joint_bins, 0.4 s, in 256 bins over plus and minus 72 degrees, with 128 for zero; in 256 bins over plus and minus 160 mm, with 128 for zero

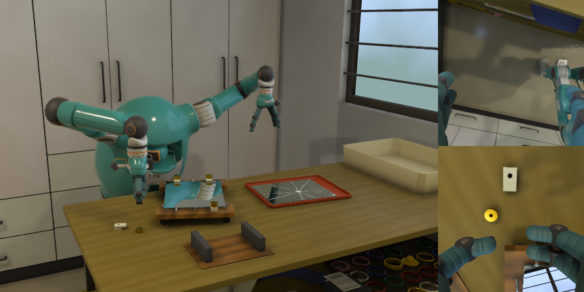R joints 142 83 -110 91 -69 83 61, 553 -335 88, 1 0 -100, -87 49 -1, 31, tips 0 -24 130, 12 24 130, -12 24 130. L joints 127 137 -70 127 -61 109 -67, 270 450 171, -1 0 -100, 0 -100 0, 126, tips 0 75 145, 12 -74 147, -12 -74 147. Torso joints 341. Base. Camera 1829 -1001 640, -77 59 -26, 61 79 0

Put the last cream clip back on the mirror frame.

122 145 128 136 122 126 104 62 128 128 128 128 128 128 128 128 128 128 128 128 128 128 128 128 255 128 128 128 128 128 128 128 128 128 128 128 128 128
